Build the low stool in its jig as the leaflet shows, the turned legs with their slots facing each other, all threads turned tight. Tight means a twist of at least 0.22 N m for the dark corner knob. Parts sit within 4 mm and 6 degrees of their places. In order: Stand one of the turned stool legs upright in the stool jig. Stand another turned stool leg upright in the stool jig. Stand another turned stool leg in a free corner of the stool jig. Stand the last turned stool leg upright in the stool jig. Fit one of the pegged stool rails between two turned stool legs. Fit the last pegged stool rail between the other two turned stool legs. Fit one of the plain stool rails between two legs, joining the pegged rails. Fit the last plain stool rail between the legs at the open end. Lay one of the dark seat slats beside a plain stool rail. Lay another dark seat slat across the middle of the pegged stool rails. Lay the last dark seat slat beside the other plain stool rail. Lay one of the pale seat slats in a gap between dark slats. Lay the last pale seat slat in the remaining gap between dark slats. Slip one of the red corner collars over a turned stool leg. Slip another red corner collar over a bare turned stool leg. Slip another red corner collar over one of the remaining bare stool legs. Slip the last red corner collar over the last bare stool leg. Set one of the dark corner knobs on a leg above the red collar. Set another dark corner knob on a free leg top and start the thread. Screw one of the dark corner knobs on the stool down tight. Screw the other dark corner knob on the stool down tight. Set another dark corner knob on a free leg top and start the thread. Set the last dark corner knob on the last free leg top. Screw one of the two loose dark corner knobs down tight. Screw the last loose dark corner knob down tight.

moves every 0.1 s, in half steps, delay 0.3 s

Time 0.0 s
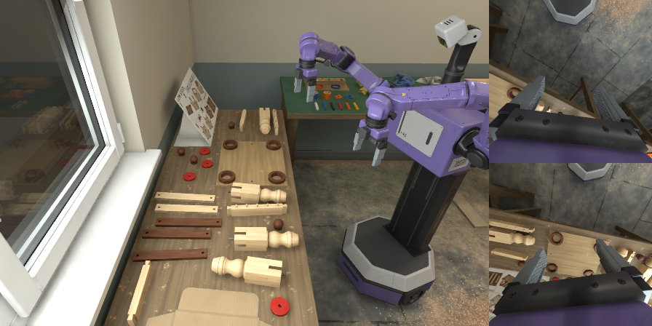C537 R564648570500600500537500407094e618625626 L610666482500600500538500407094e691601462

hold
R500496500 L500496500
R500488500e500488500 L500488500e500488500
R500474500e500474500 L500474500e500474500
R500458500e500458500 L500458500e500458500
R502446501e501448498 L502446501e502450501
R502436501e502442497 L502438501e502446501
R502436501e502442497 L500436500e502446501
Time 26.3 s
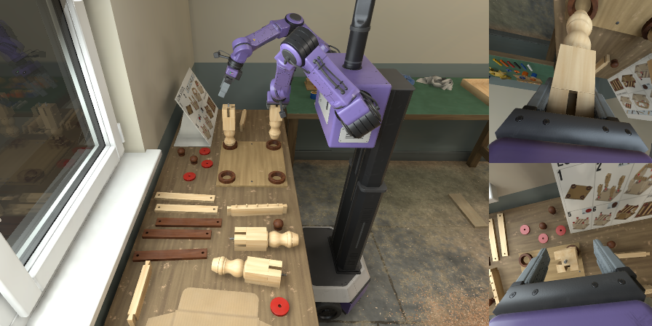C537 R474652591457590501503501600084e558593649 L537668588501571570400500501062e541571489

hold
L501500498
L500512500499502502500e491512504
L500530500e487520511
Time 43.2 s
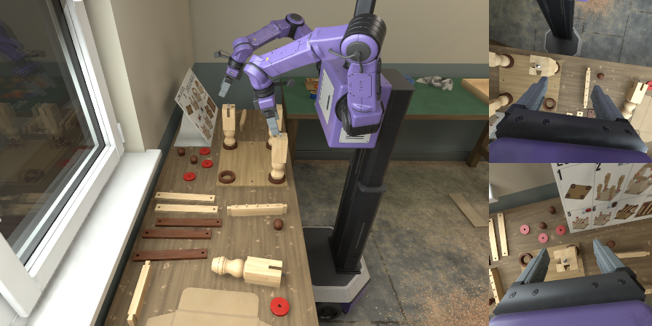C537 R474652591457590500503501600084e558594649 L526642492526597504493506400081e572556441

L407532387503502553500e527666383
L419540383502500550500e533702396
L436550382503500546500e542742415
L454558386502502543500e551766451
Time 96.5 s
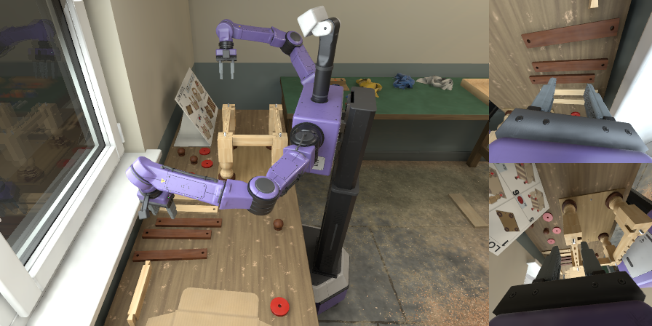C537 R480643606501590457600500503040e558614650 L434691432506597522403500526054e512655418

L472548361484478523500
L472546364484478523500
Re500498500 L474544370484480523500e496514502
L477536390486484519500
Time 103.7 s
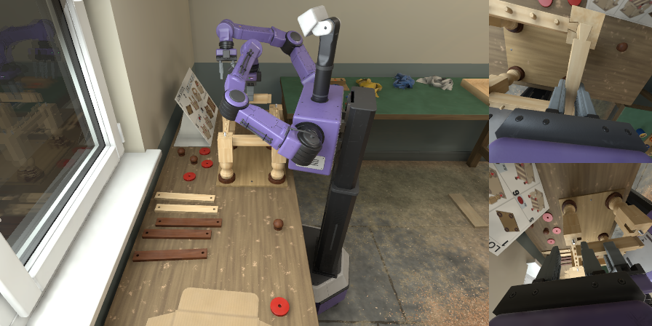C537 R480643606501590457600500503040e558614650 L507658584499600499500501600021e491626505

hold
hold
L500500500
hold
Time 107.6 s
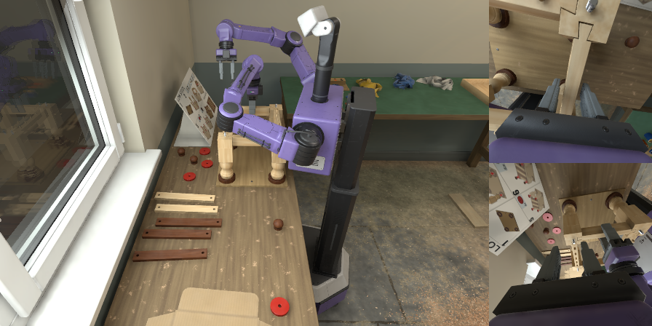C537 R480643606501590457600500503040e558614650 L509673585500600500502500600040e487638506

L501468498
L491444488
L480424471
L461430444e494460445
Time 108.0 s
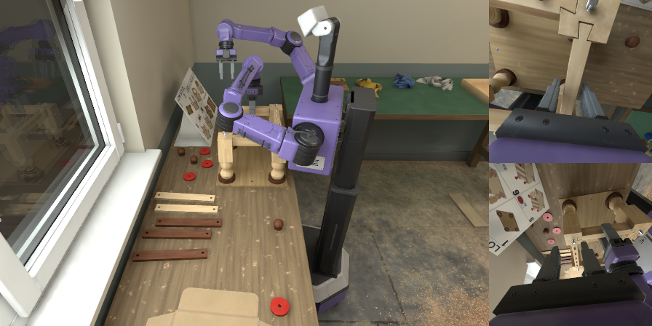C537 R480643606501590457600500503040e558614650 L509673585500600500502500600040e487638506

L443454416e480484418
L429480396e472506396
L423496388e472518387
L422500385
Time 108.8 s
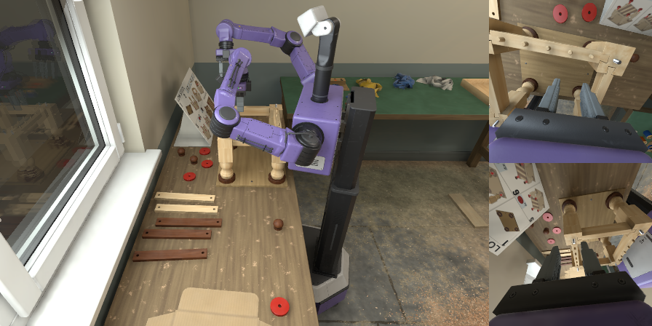C537 R480643606501590457600500503040e558614650 L494660563500600501502499600040e483632484

L422500385
L425508384
L432522384497500501500
L439538384e534532401
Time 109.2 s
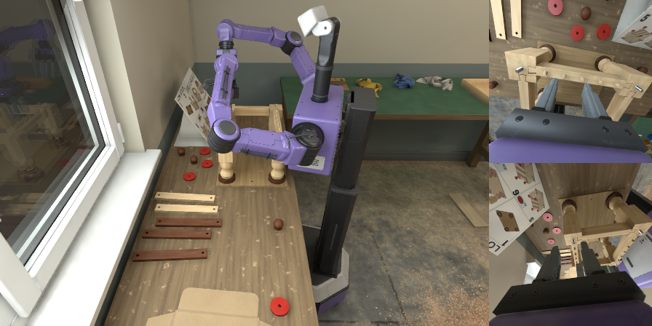C537 R480643606501590457600500503040e558614650 L482660544501600501502499600047e484635465

L447552384497500501503
L452562387
L458568388
L460574392
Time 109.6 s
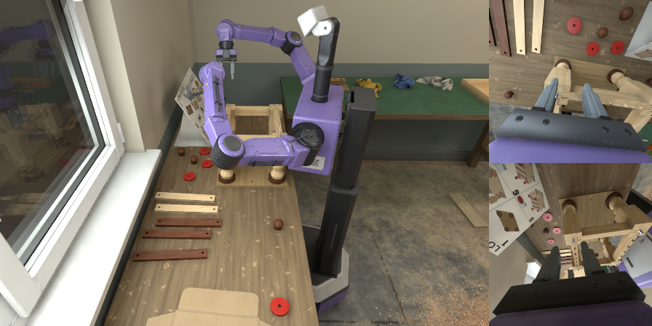C537 R480643606501590457600500503040e558614650 L470662524500600501502499600047e488639449

L465578392
L465580392e555552433
Re500500500 L468580394e558546439
L467580396
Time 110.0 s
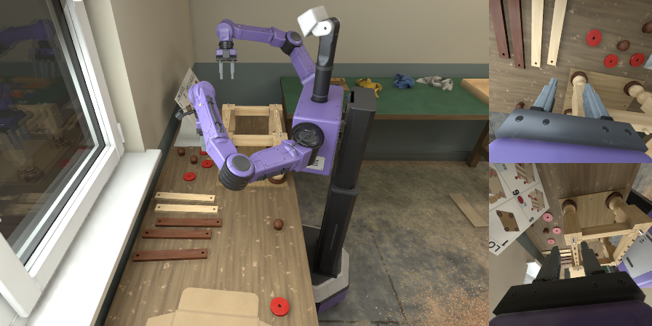C537 R480643606501590457600500503040e558614650 L463673505500600501502499600050e496648434

L467582396
L467582396
L468582394
L469580397
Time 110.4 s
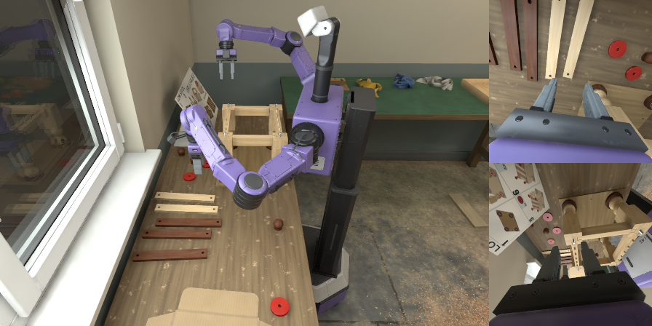C537 R480643606501590457600500503040e558614650 L457687487501600500502500600050e506656423

L470576400
L473566413
L479552431
L487534455
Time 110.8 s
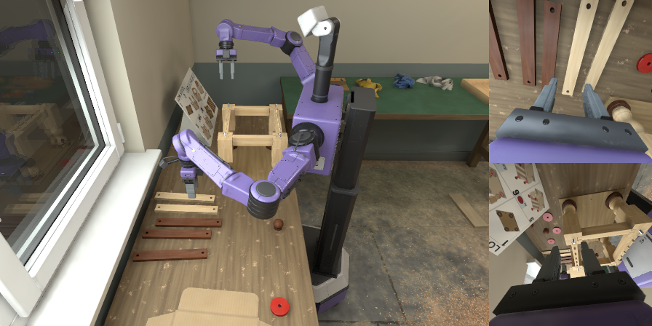C537 R480643606501590457600500503040e558614650 L452701470501600500502500600050e515658417

L493518477
L498506492
hold
hold
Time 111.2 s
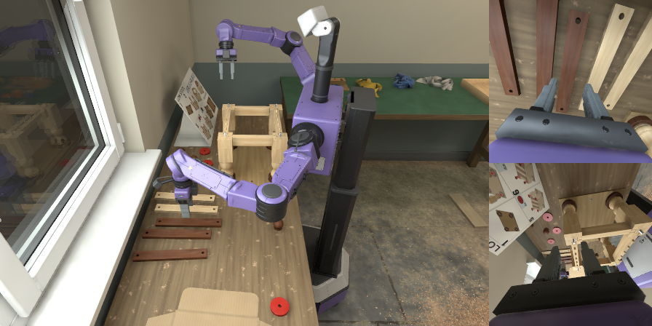C537 R480643606501590457600500503040e558614650 L448711457501600500502500600050e520657414

L500502500
L500514500
L500532500
L501550503
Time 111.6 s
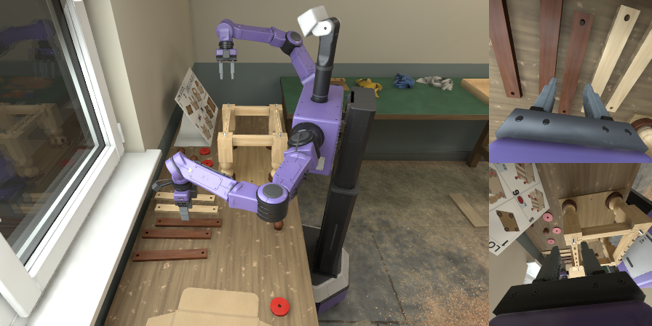C537 R480643606501590457600500503040e558614650 L448712456500600500502500600050e520657414

L501562503
L499560502
L500550500
L500530500
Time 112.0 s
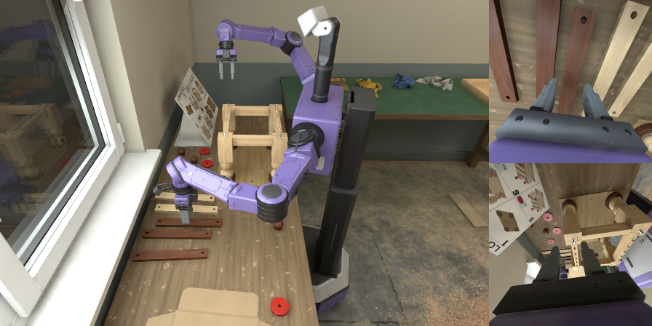C537 R480643606501590457600500503040e558614650 L448717456500600500502500600050e520658414

L500514500
hold
L500500500500498500470
hold
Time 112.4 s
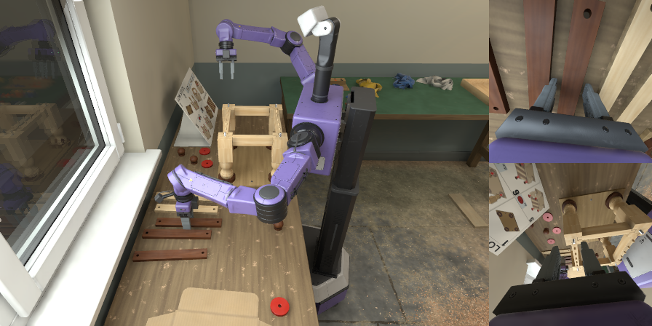C537 R480643606501590457600500503040e558614650 L447725456500600500502500600050e519659414

L500500500
hold
hold
hold
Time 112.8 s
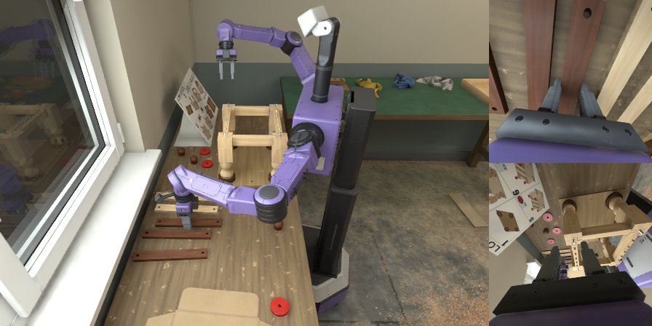C537 R480643606501590457600500503040e558614650 L447725456500600500501500600035e519659414

L502480501
L503458502
L512426512
L525406524
L542396542
L555398556
L564406564
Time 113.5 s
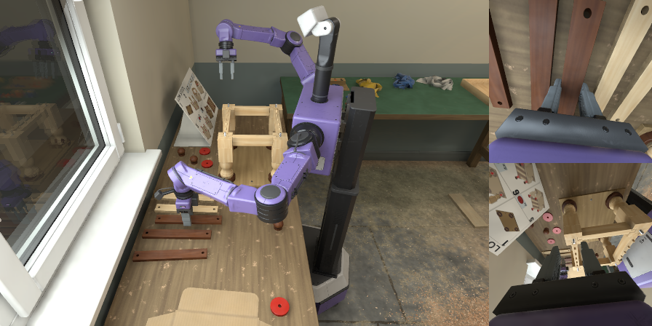C537 R480643606501590457600500503040e558614650 L448720457500600500501500600035e520658414

L570410570
L572412574
L572414574
L571414576e467498515
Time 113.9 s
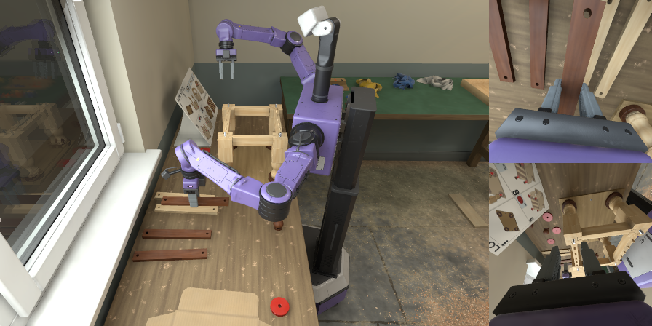C537 R480643606501590457600500503040e558614650 L456703465500600500501500600035e522656413

L573416577e458498519
L573416577
L572416578500502500500
L571416580
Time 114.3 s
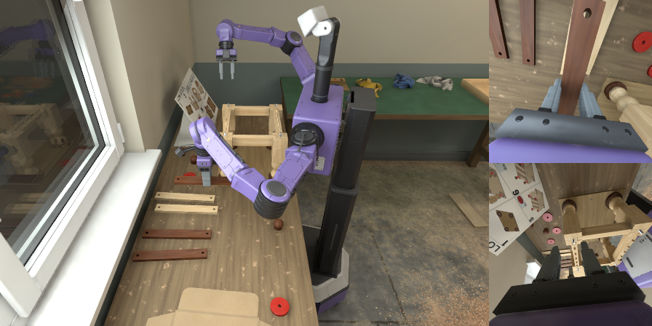C537 R480643606501590457600500503040e558614650 L468688477500600500501500600035e519654414

L569418584
L568422588
L567430594
L568442600
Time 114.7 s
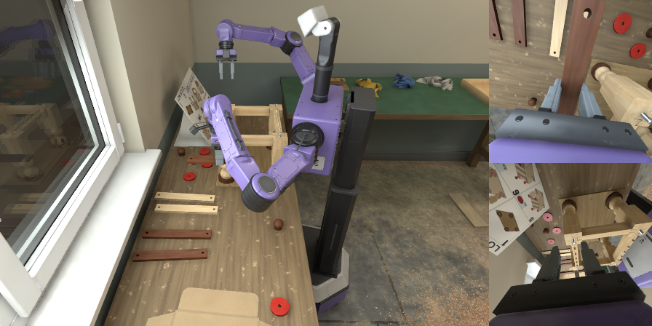C537 R480643606501590457600500503040e558614650 L479674490499600500501500600035e511652420

L571452604
L576464607
L578474606
L576492602
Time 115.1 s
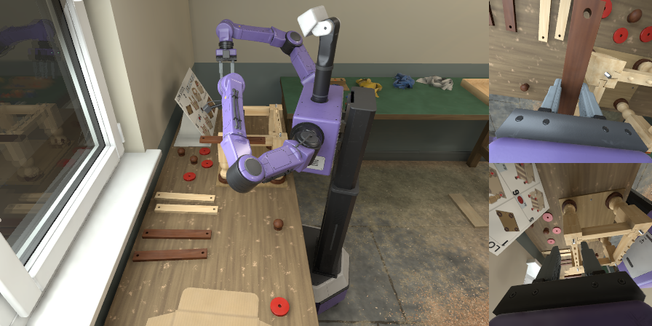C537 R480643606501590457600500503040e558614650 L490662506499600500502500600035e500642430

L569508591e462478594
L549526565
L529534536
L512530514
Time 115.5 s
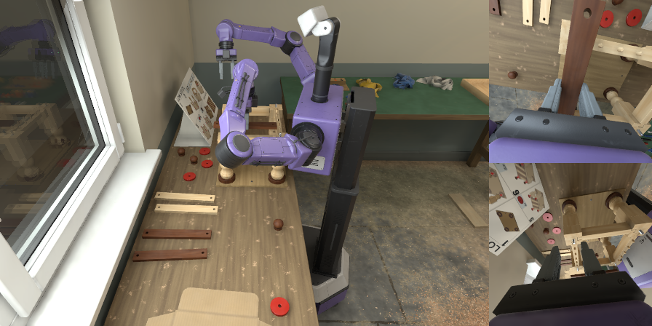C537 R480643606501590457600500503040e558614650 L502657524499600499502501600035e492632446

L504518505
hold
hold
L502500501
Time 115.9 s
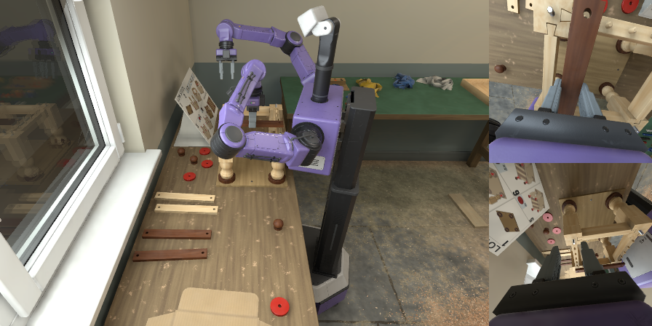C537 R480643606501590457600500503040e558614650 L508662532500600500502500600035e488632455

hold
hold
hold
hold
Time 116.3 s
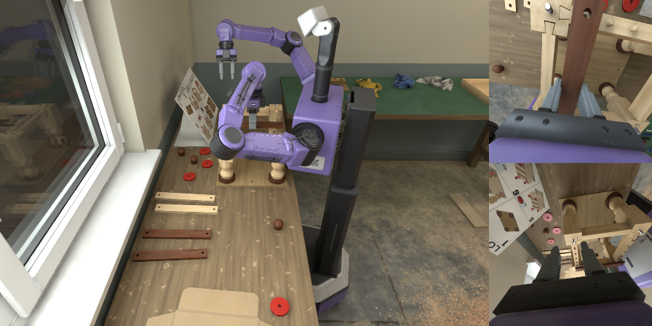C537 R480643606501590457600500503040e558614650 L509663532500600500502500600035e487633455

hold
L498506499
L498512499499500497500
L498516499
L498516499
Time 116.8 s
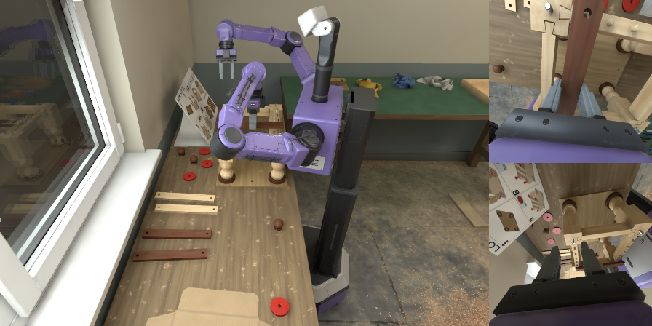C537 R480643606501590457600500503040e558614650 L509663532500600500502500600035e487633455

hold
hold
hold
L500500500
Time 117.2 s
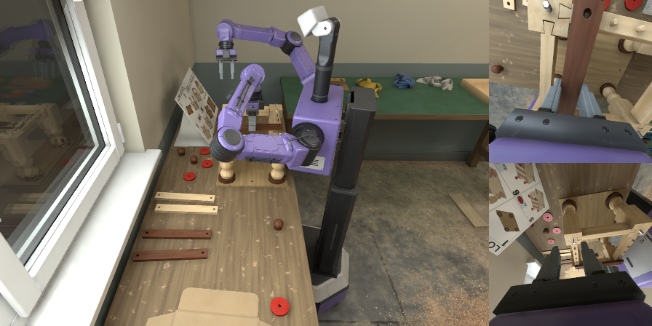C537 R480643606501590457600500503040e558614650 L508666532501600500502500600035e487635455

hold
hold
L500506500
L500512500
L500512500
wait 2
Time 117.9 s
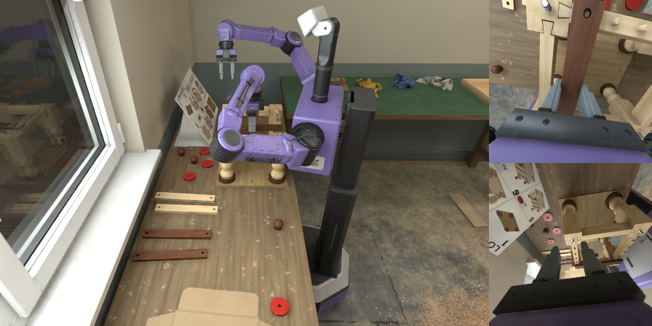C537 R480643606501590457600500503040e558614650 L508666532501600500502500600035e487636455

hold
L500502500500500500511
hold
hold
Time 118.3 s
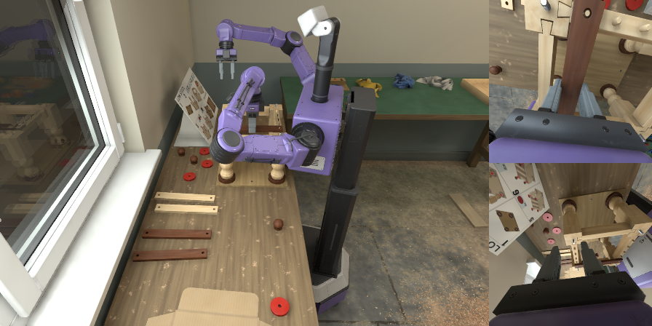C537 R480643606501590457600500503040e558614650 L508667532500600500502500600035e487636455

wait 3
L500488500
L499470497
L488458481e512482484
L469454455
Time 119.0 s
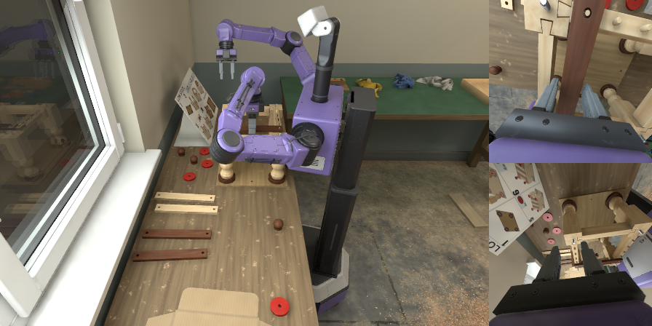C537 R480643606501590457600500503040e558614650 L508668532500600500502500600046e487636455

L448468427
L435490407
L428510395
L423522392e552552403
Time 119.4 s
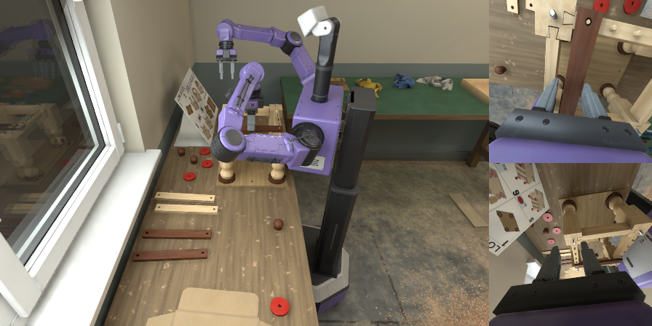C537 R480643606501590457600500503040e558614650 L506662529500600500502500600046e488634452

L420524393498500499503
L419526395
L418528396497500501500
L415530397
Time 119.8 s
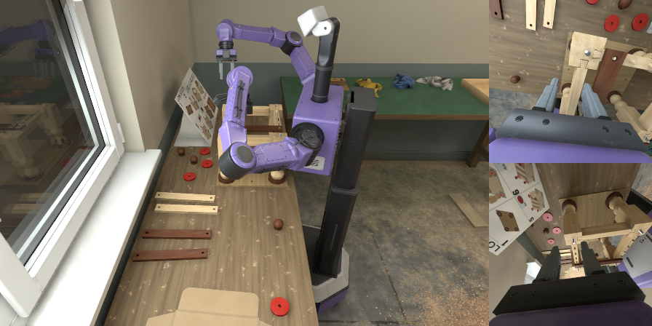C537 R480643606501590457600500503040e558614650 L495661513501600501502499600046e497639435

L417534398499500502503
L417542401
L421554403
L426566406
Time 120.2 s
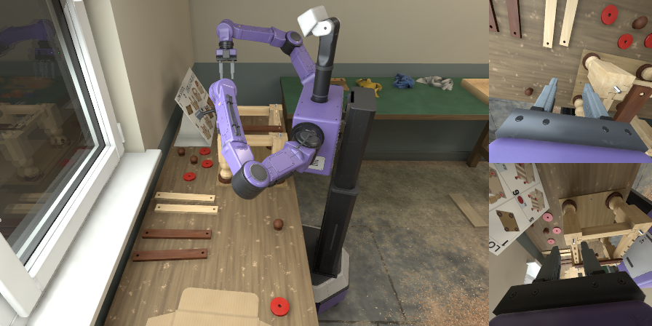C537 R480643606501590457600500503040e558614650 L481666496501600500502500600049e506646424

L430574406
L434578409
L437582411
L441586413
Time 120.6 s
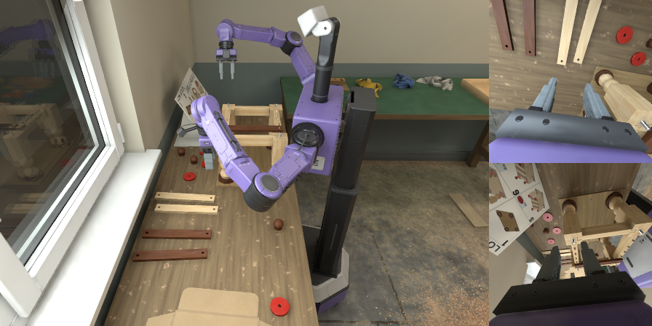C537 R480643606501590457600500503040e558614650 L468674479501600501502499600052e514652417

L442590414
L441592415
L445592417
L446590419
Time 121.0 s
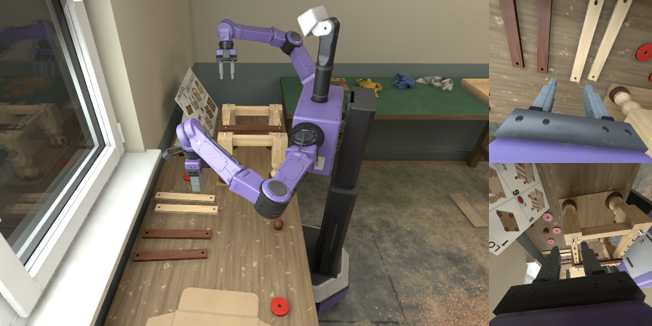C537 R480643606501590457600500503040e558614650 L458688464501600501502499600052e521654414

L455580428
L462562442
L476544462
L486522480
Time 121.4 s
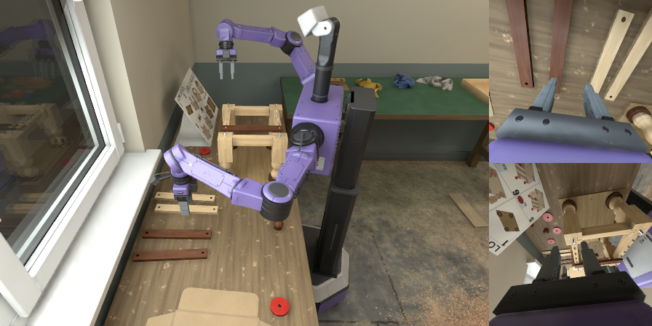C537 R480643606501590457600500503040e558614650 L448703450502600501502499600052e523655413

L494510494
hold
hold
hold
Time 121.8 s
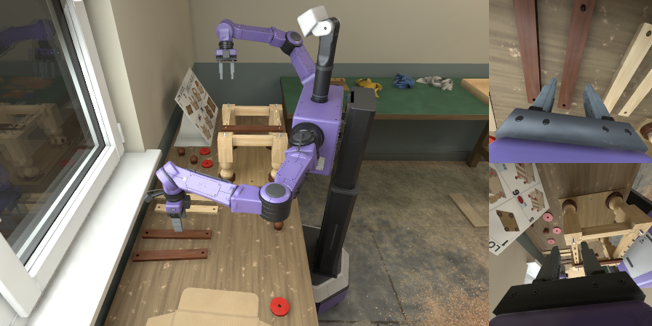C537 R480643606501590457600500503040e558614650 L444711442501600500502499600052e522656413

L500516500
L500532500
L500552500499500502500
L500562500
L500560500
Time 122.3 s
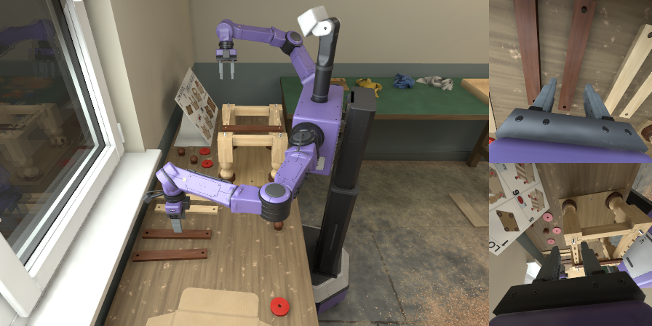C537 R480643606501590457600500503040e558614650 L443712442500600500502500600052e522656413

L500550500
L500530500
L500514500
hold
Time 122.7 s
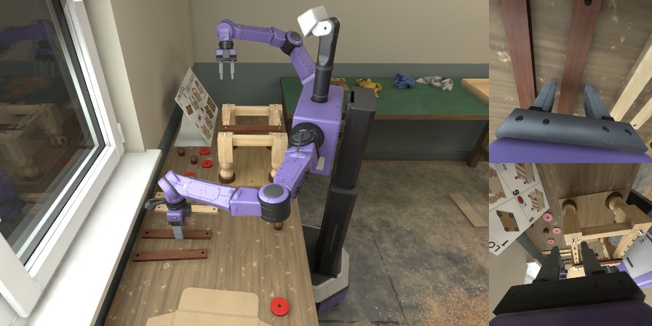C537 R480643606501590457600500503040e558614650 L443721442500600500502500600052e522657413

L501500498500500500468
hold
hold
L500500500
